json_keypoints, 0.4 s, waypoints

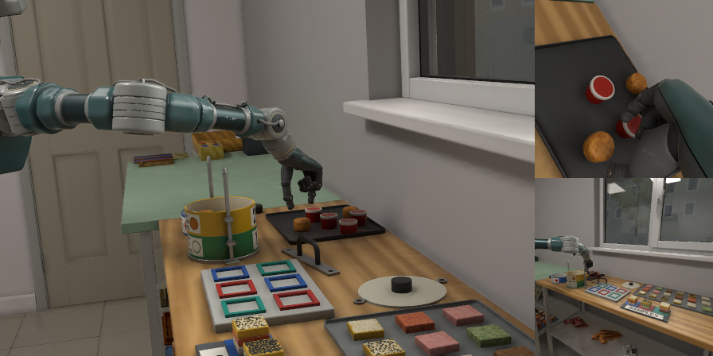R 509 -545 916, -1 0 -100, 99 -13 -1, 32, tips 14 15 124, 15 79 126, 6 43 74, -10 40 66, -22 39 60. Base. Camera -713 -1540 1272, 73 66 -18, 66 -75 -7
{"arm": {"points": [509.4, -545.6, 1036.2, 482.9, -542.1, 916.4, 534.3, -548.9, 916.0], "thumb": [14.5, 14.6, 124.1], "index": [15.1, 79.5, 125.5], "middle": [6.3, 43.3, 73.9], "ring": [-9.6, 39.9, 66.1], "little": [-21.7, 39.3, 59.7]}, "base": [0.0, 0.0, 0.000]}

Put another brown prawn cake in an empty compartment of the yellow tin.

{"arm": {"points": [508.3, -545.9, 1023.9, 482.3, -542.8, 904.0, 533.7, -549.6, 903.9], "thumb": [14.6, 14.3, 124.1], "index": [15.1, 79.6, 125.5], "middle": [6.3, 43.4, 73.5], "ring": [-9.7, 39.8, 66.0], "little": [-21.5, 39.3, 59.7]}, "base": [-0.1, 0.0, 0.000]}
